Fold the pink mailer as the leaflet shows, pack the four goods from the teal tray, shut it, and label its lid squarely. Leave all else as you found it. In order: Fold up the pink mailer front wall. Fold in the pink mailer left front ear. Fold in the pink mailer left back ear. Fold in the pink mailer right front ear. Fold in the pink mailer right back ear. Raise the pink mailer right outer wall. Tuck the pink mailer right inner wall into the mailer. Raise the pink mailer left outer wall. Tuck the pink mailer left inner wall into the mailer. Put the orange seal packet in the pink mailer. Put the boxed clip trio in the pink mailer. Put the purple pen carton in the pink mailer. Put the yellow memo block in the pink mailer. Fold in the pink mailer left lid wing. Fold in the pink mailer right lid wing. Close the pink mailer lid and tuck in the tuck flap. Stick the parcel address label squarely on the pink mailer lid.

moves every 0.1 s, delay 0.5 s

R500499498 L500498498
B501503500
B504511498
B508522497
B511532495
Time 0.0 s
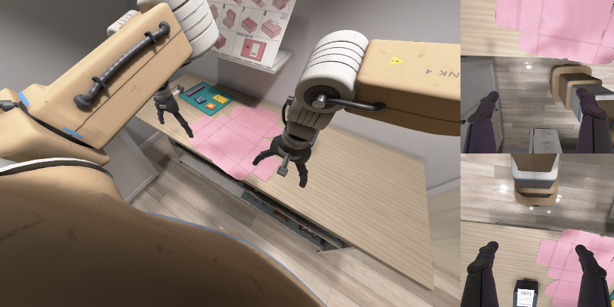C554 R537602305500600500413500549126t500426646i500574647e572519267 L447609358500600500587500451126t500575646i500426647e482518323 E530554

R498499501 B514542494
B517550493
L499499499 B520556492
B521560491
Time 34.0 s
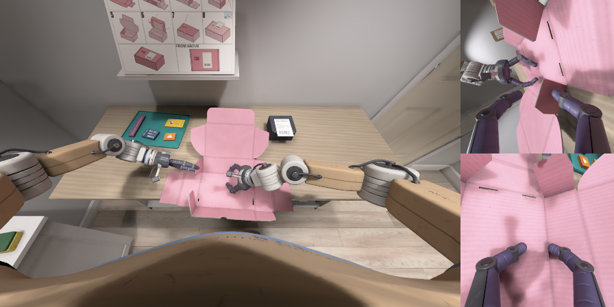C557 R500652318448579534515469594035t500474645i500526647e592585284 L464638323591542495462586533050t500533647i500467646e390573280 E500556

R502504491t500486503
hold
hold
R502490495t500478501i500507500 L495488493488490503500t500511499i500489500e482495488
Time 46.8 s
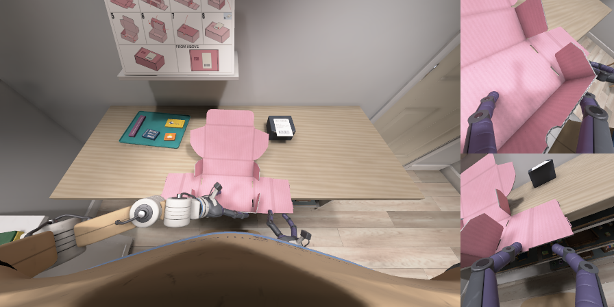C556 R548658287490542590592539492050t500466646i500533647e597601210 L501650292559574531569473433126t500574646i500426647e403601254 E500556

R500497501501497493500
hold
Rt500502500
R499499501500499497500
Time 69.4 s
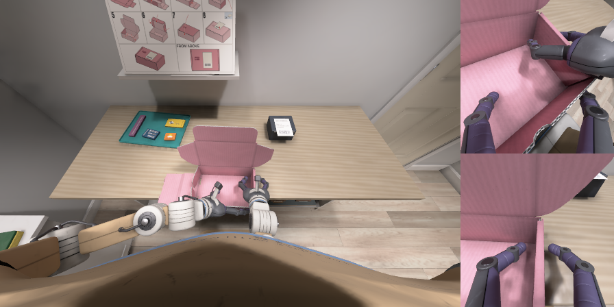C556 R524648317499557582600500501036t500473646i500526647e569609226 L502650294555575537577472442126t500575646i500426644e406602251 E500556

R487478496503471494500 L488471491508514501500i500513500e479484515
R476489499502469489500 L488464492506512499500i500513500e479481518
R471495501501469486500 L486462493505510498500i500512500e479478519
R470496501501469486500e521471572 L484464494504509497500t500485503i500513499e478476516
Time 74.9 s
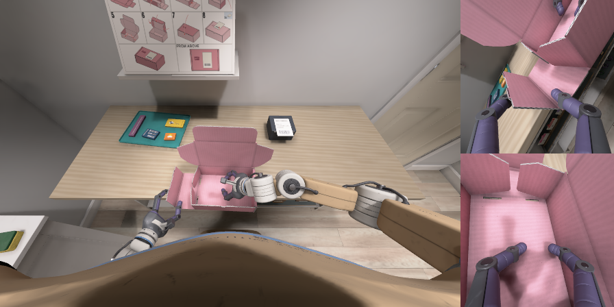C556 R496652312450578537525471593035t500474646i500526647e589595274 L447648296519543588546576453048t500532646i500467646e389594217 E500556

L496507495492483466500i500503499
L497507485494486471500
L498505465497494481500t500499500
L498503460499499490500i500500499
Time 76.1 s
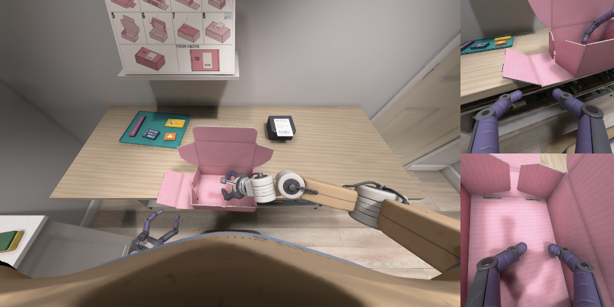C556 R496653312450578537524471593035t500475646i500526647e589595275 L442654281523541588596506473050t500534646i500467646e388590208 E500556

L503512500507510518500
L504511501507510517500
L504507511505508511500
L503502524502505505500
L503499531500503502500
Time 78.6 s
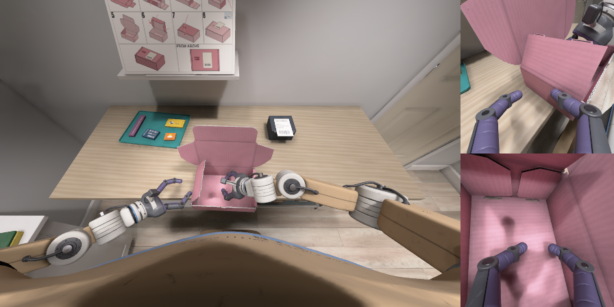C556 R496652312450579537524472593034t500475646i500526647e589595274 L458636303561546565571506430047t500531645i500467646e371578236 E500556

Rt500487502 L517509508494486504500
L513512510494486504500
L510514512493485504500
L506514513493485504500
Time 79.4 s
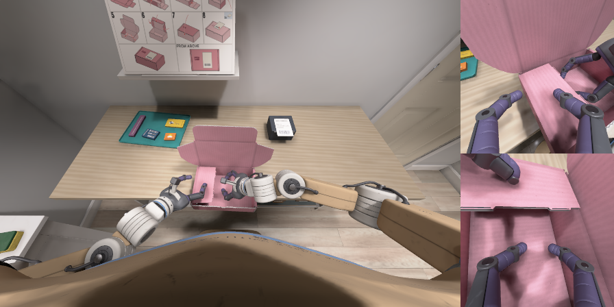C556 R496652312450578537525472593035t500475646i500526647e588595274 L469637309535558574591499458053t500536647i500467646e396600232 E500556

Lt500497500
Rt500489503 Lt500495500i500504500
L499502502500498501500t500488500i500510500
L499505504500496501500t500488500i500510500
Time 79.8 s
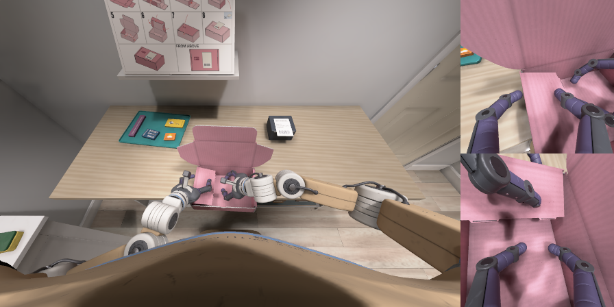C556 R496652312450578537525472593035t500474645i500526647e588595274 L471641313521564574596499473053t500537646i500467646e409606231 E500556

L500506505501495502500t500490500i500505500
L500507504500494502500i500499500e515504503
L500508503499494502500t500496499i500506499
L500508503498495501500t500489497i500520494
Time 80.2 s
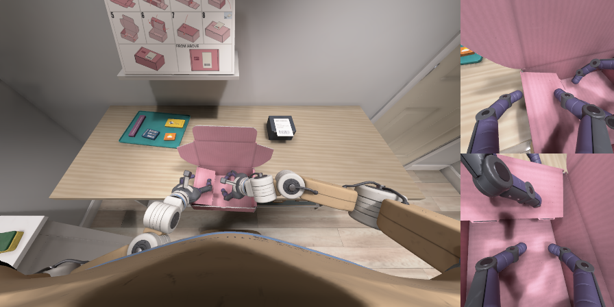C556 R496652312450578537525472593035t500474645i500526647e588595274 L471642313520565574597500475047t500534646i500470646e410607231 E500556

Rt500489503 L499507501496495500500t500482493i500530488
L500507499494494500500i500526490
L501508497494495500500t500488496i500521493
L503508495494496499500t500498500i500513497
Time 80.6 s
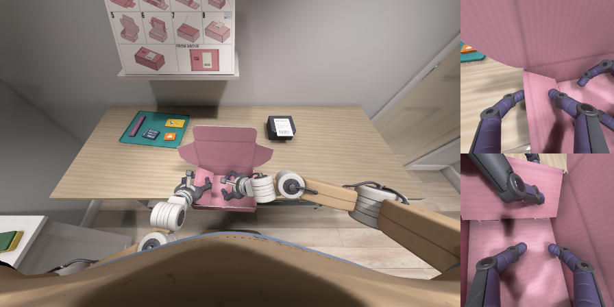C556 R496653312450578537525472593035t500474645i500526647e588595274 L470645315512565575598501482035t500525646i500473647e416608232 E500556

L503510494493497500500t500502502i500508499
L502510495492497500500t500504502i500506499
L502508496493498500500t500503501i500504499
L501507497493498501500t500502501i500503500
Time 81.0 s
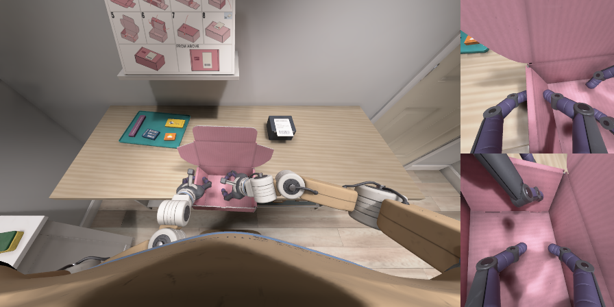C556 R496653312450579537524472593035t500475645i500526647e589595274 L469648316507569572599501490016t500514642i500482644e422609233 E500556

L501504497t500501500i500501500
L501502498498500500500t500501500i500501500
Lt500501500i500501500
Li500501500
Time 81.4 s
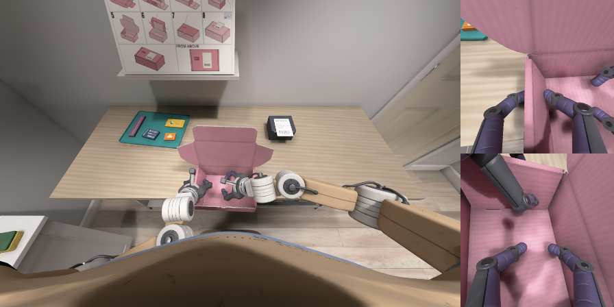C556 R496652312450578537525472593035t500475645i500526647e588595274 L469652314503576564600500495024t500520645i500480646e426610234 E500556

hold
Lt500498499i500503499
Lt500494498i500509497
Lt500490497i500515495
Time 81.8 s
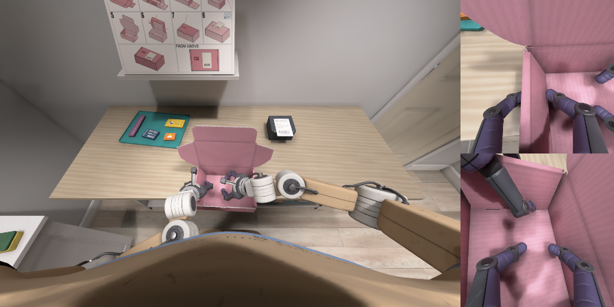C556 R496652312450578537525472593035t500475646i500526647e588595274 L469653313502579561600500496028t500522646i500478646e427610235 E500556

Lt500490497i500515495
Li500515495
Li500515495
Lt500492498
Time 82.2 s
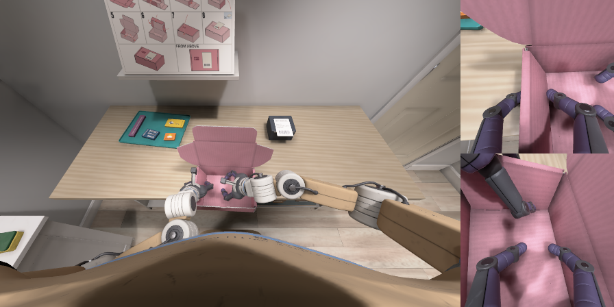C556 R496652312450578537525472593035t500475646i500526647e588595274 L470653313503579561600500496028t500523645i500478646e427610235 E500556

L499498499500500496500t500490497i500517494
L497498500500500492500t500488496i500520492
L496498500500500489500t500492498i500515495
L496497500500500489500
L495497500500500489500t500489496i500516494
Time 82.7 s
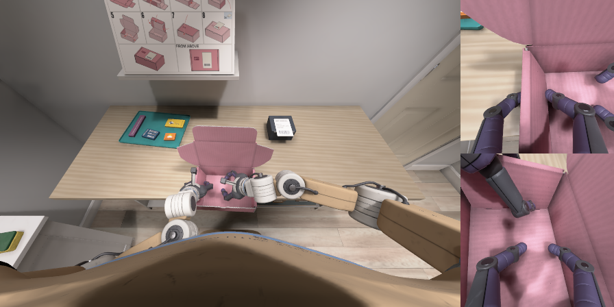C556 R496652312450578537525472593035t500475646i500526647e588595274 L469653313503579561600500496024t500520645i500480646e427610234 E500556

L495497500500500489500t500485494i500518493
L494497499500500489500t500482493i500520492e485495486
L494497499500500489500t500480491i500522490
Lt500477489i500524488
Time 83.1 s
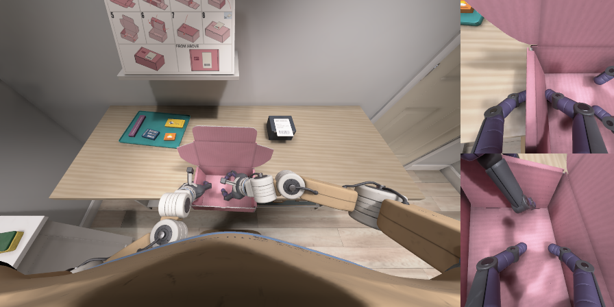C556 R496652312450578537525472593035t500475646i500526647e588595274 L469653314513578561599486496022t500521646i500482645e419609229 E500556

L497497499t500477489i500525488
Rt500490502 Lt500476489i500526487
hold
Lt500481491i500525487
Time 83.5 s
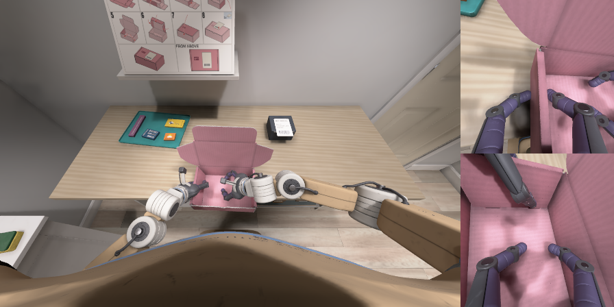C556 R495652312450578537525472593035t500474646i500526647e588595274 L467653313524576560596473496020t500521646i500485645e413607223 E500556

L500496499500500499500t500486494i500524489
Li500525488
Lt500484492i500526486
L501497500501500499500t500486493i500523488
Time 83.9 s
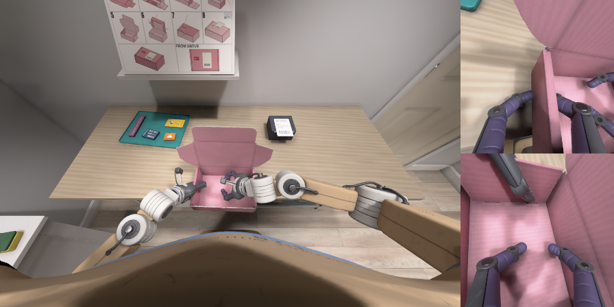C556 R496652311450578537525472593035t500474646i500526647e588595274 L467653313526576560595470496007t500512643i500489644e413607222 E500556

Lt500483491i500526485
L501497500501500502500
L502498500503500508500t500482491i500528485
L503499500504501513500
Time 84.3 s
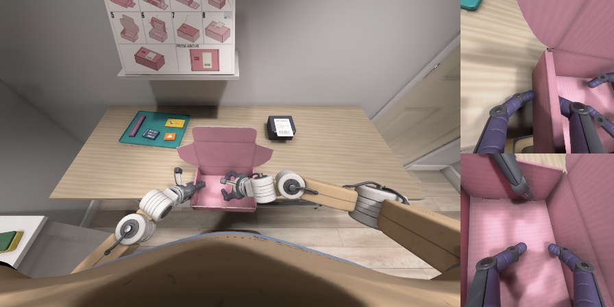C556 R496652311450578537525472593035t500474645i500526647e589595274 L466653313527576560595469496005t500511644i500490644e413607222 E500556

Rt500490503 L502499500504501515500
L502500500504500515500
L502501500504500515500
L502502499503501513500
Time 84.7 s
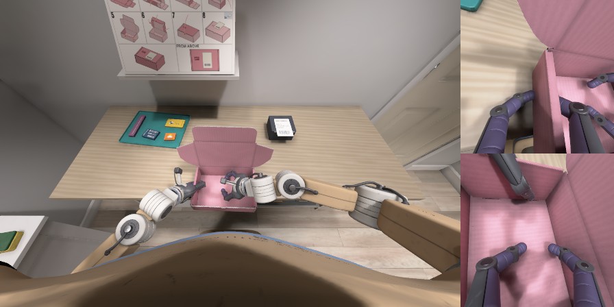C556 R496653312450579537525472593035t500475645i500526647e589595274 L467653314523575561596474496004t500511644i500490644e414607223 E500556

L501501499
L500501499500500503500
Rt500489503
Lt500484492i500528483
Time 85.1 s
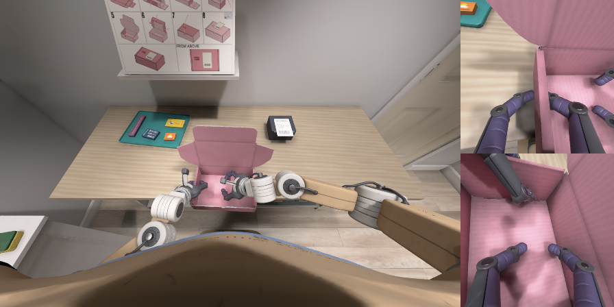C556 R496653312450578537525472593034t500475645i500526647e588595274 L467653314508575566600495494003t500510643i500490645e422609228 E500556

hold
hold
Rt500488502 L500497502504500499500t500491496i500517492e495500501
L501493505509499498500t500499500i500502500e493499498
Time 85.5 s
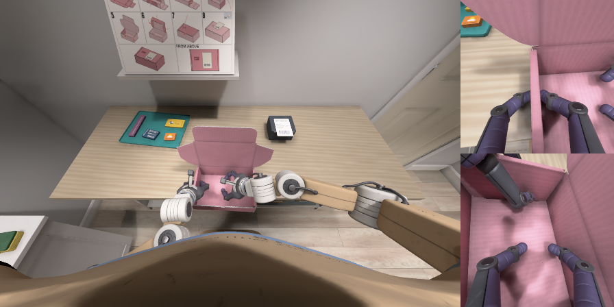C556 R496653312450578537525472593034t500475646i500526647e588595274 L467653314503574567600502494003t500510643i500490645e425609229 E500556

L501490507511498498500t500502500i500498500e494499497
Rt500487503 L500489506512498498500t500503499i500496500
L500491504511499498500t500509500i500489500
Rt500487503 L501492504510499498500t500515501i500486500
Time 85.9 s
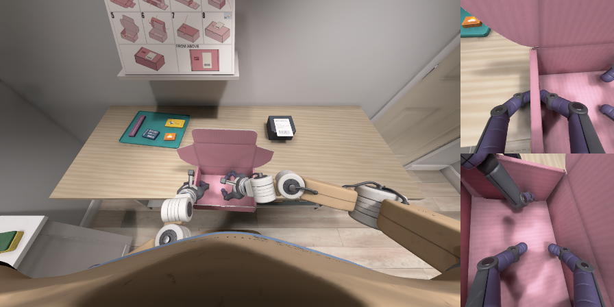C556 R496652312450578537525472593034t500475646i500526647e588595274 L467653314503573568600501494003t500510644i500490645e424609229 E500556

L500495503507500500500t500512502i500489501
Rt500486503 L500499502504501501500
L500503500502501501500t500501501
L500505499
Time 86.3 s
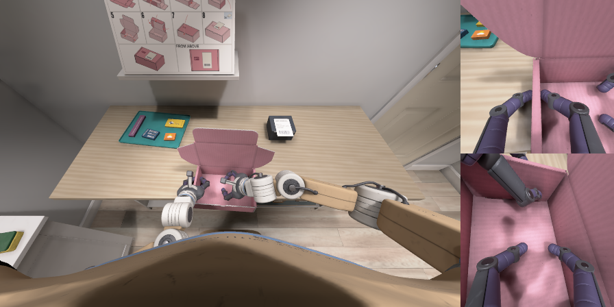C556 R496653312450578538525471593034t500476645i500526647e588595274 L467649318504561579600499496013t500515644i500486645e422609227 E500556

L500507499i500499500
Rt500485503 L500507499
L500508499
L499510499
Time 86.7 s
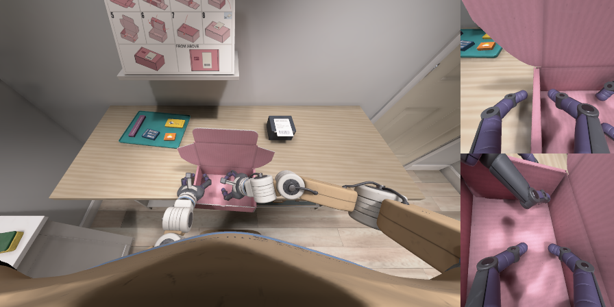C556 R496653312450578538525471593034t500476645i500526647e588595274 L467648319504555583600500496035t500527646i500475646e422609227 E500556

hold
Rt500485503
hold
hold
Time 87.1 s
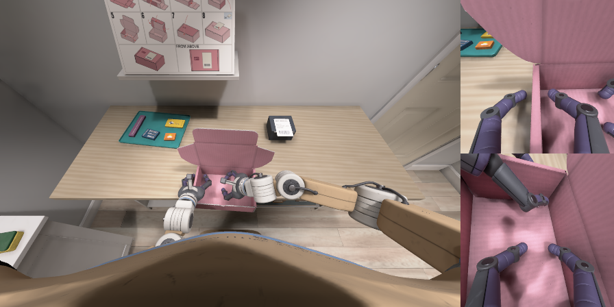C556 R496653312450578538525471592034t500476645i500526647e588595274 L468650319504556583600499496035t500526646i500474646e422609227 E500556

Rt500484503 L499497501
L500488502506502500500
L500478499505504500500
R501505497501501498500 L499472494502506500500
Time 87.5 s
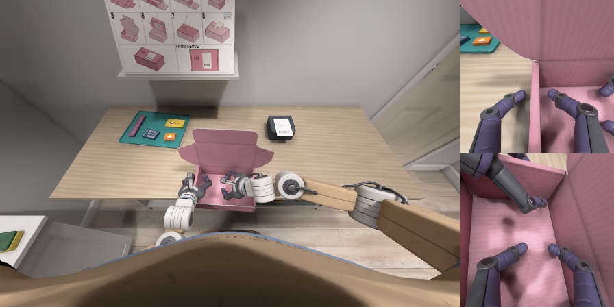C556 R496653312450578538525471592034t500475645i500526647e588595274 L468651319504559581600499495035t500526646i500474646e422609228 E500556

R498500498502507499500 L498468490500508500500e483496499
R495494499504513500500 L498466490499508500500e483497501
R492492501505516501500 L498465491499508500500
R492493503506518502500t500493501 L496467490500509502500
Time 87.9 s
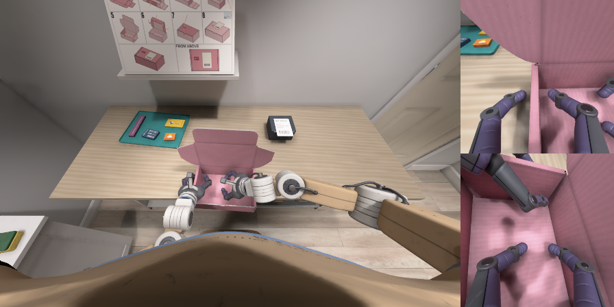C557 R496652312450578537525471593034t500475645i500526647e588595274 L468647319506557582600500493035t500526646i500474646e421609227 E500556

R494496507507518502500t500499500 L487480489505514508500
R497499510507517501500t500510498 L478493487512520514500
R498499513505511501500t500512498 L473500486515523517500
R499499516t500510498 L472501485516524517500
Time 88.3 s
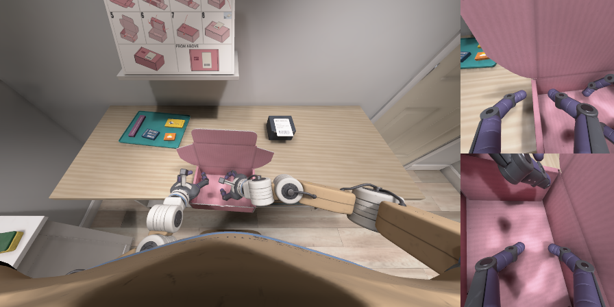C556 R495651312456577546536469588045t500465648i500526647e585597272 L467634316515558580598499482035t500526646i500474646e414607226 E500556

R501499521501500500500t500505499e499499501 L474500485516523517500
R502499527500499500500e500499501 L475500486516523518500
R502498530500498500500e498499502 L475500487515523517500
R501498531e495498503 L473500487515523517500
